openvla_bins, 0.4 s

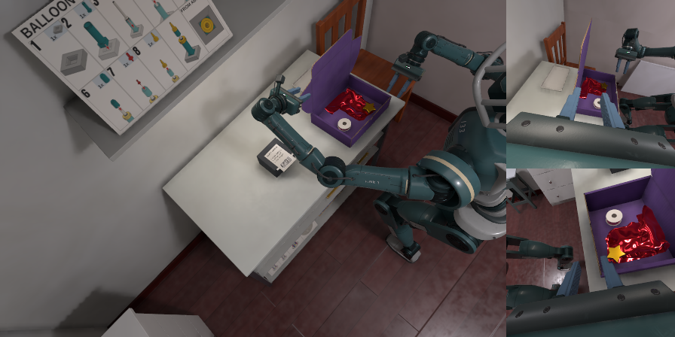R 576 -312 1286, -32 78 54, -70 -58 42, 38. L 177 -271 1139, 70 -40 60, 69 58 -43, 37. Base. Camera 1247, -20 -42 -88

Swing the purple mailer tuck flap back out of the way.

111 142 143 128 128 128 87 135 80 130 128 127 126 85 128 128 128
